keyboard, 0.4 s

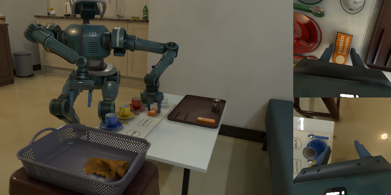R -310 421 1146, -1 94 -33, -100 0 4, 74. L 63 512 1348, 13 94 32, 92 0 -38, 53. Base. Camera 543, 1 31 95, 100 -4 0

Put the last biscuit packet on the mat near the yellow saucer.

L> r10 s2
